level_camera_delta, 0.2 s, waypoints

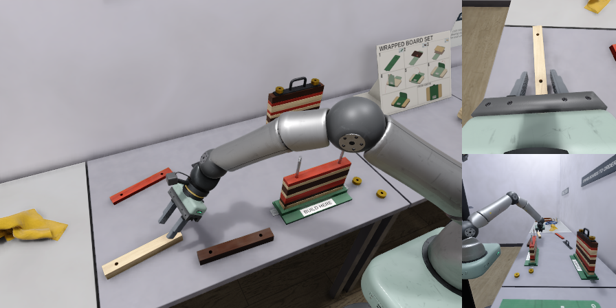R -178 701 470, -60 71 -38, -54 0 84, 46. Camera 777, 0 68 74, 100 1 0

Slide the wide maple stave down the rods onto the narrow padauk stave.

R500518501
